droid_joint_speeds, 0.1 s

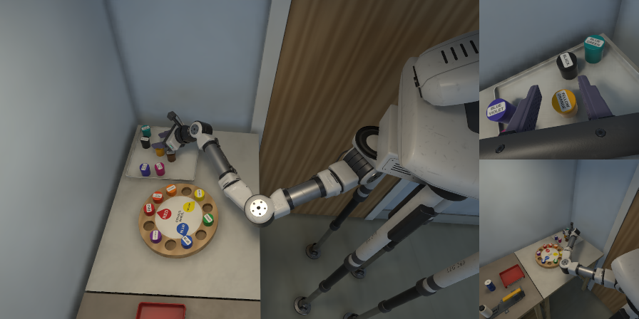R joints -46 72 83 90 -30 -59 127, 977 21 87, 82 4 -57, 4 -100 -2, 49. Torso joints 630. Base. Camera 483 683 1029, 14 -59 -80, -94 -33 8

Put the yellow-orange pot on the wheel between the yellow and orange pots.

[-0.01, -0.08, 0.05, -0.04, 0.08, 0.07, -0.02, 0.55, -0.001, 0.000, 0.000, 0.00]
